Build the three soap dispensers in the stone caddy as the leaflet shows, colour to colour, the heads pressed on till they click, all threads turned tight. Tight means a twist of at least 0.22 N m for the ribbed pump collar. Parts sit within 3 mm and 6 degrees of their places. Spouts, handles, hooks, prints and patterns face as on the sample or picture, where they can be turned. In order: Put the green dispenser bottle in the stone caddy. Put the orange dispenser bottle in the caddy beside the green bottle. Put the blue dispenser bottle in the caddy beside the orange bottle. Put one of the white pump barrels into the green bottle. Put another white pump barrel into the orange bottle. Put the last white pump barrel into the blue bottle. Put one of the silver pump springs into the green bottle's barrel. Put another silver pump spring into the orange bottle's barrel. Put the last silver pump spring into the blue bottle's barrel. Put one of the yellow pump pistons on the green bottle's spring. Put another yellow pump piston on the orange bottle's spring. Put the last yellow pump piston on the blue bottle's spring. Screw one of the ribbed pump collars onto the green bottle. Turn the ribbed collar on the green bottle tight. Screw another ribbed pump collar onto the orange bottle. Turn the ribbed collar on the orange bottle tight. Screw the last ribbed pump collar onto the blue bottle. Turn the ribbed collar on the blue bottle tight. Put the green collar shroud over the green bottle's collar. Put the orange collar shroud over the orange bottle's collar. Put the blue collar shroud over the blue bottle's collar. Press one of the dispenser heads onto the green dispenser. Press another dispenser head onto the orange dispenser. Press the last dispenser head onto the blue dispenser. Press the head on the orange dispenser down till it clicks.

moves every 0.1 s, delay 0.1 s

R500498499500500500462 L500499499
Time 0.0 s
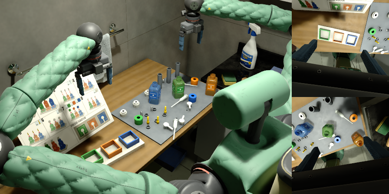C536 R553669589500600500580500560110e676635565 L451662487500600500580500560110e407628370

R499502497500501500500 L497499496
R496508494500503500500 L492499492
R490520489500507500500 L482499484
R484532484500512500500e486502507 L470499476e495516477
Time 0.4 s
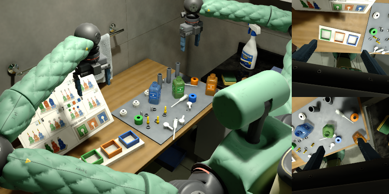C536 R551674587500600500583500556072e675636566 L447662484500600500580501560110e406631367

R480542480500515500500e483502508 L462499470e495519470
R479546479501516500500e481503509 L459499467e495522469
R482545481500515500500e480505510 L458499466e496524469
R486539485500511501500e482506509 L458499466e497523471
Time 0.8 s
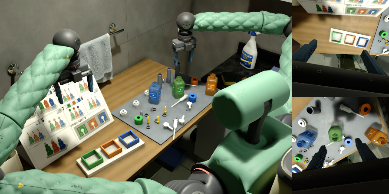C536 R543693579501600500593499536072e669637569 L429662471500600500580500560110e404640352

R492529491500507501500e487506507 L458498466e498523472
R497518496e491505505 L459498467e499521475
R500509498500501500500 L459498467e500520477
L459499467e501519478
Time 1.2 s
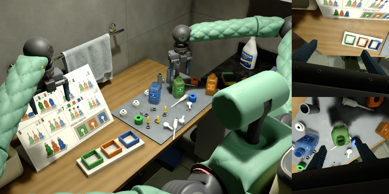C536 R540703577500600500595500530072e666638570 L410662457500600500580500560110e404650338

L459499468e501518481
L460499468e502516483
L463498471
L469498475
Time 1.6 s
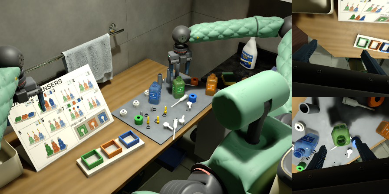C536 R540703577500600500595500530072e666638570 L392662443500600500580500560110e406658328

R502499500 L478498482
L485498487
L492498493
hold
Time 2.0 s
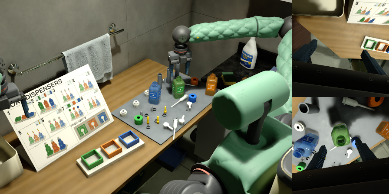C536 R540703577500600500595500530072e666638570 L385662437500600500580500560110e406662326

hold
hold
hold
L502498499
R502498500 L503497499
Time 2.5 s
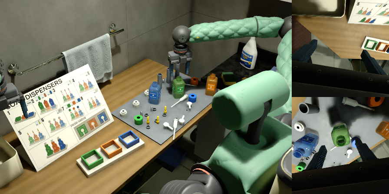C536 R540703577500600500595500530072e666638570 L385662437500600500580500561110e406662326

L503496500
R502498500 L503497500
hold
hold
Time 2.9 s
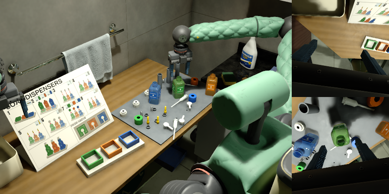C536 R540703577500600500595500530072e666638570 L385662437500600500580500560110e406662326

R502503500500501501500
R503509500500503501500
R503515501
R502520501
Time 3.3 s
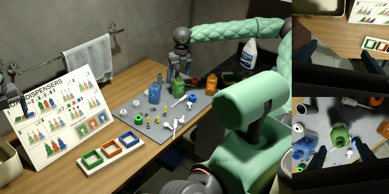C536 R541706577500600500596500527072e667640571 L385662437500600500580500560110e406662326

R501522500
R501521499e493506505
R501518500e493504504
R501513500
